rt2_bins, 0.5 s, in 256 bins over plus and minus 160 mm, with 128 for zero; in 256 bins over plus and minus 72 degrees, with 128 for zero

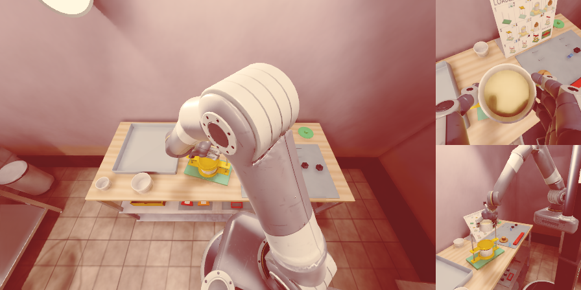R 438 379 298, 60 -14 -78, -23 -97 0, 100, tips 0 -64 176, 30 53 178, 0 59 178, -30 54 178. Base. Head 19 55. Camera 8 181 981, 54 19 -82, 33 -94 0

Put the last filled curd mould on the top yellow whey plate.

0 129 140 50 128 128 121 112 128 128 128 128 128 128 128 128 128 128 128 128 128 128 128 128 128
